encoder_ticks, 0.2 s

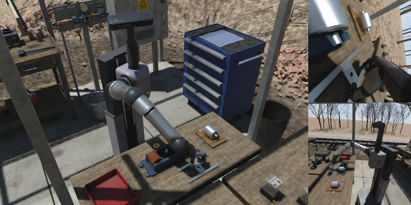R joints 119 18 15 74 30 -31 -117, 624 -122 884, 30 -8 -95, 24 97 0, 29, tips 12 10 92, 13 66 93, 5 37 53, -9 35 48. Torso joints 745. Base. Camera 1052 -826 1870, -58 56 -59, 72 69 -4
3404,2247,2216,2885,2385,1697,713,29,12,10,92,13,66,93,5,37,53,-9,35,48,745,0,0,2048

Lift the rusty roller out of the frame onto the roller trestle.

3531,2238,2165,2952,2390,1658,747,35,13,7,93,13,71,94,5,37,59,-9,34,53,745,0,0,2048
